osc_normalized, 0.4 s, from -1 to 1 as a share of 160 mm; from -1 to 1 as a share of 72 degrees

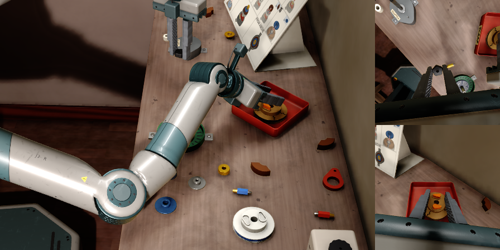R 858 -22 60, 72 40 -57, 49 -87 0, 40. L 627 87 141, 0 0 -100, 80 -60 0, 28. Base. Camera 513 -1127 951, 8 75 -66, 99 -11 0

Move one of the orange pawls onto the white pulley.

[0.046, 0.028, 0.026, 0.000, -0.001, 0.015, 0.38, 0.000, 0.000, 0.000, 0.000, 0.000, 0.000, 1.00, 0.000, 0.000, 0.000]
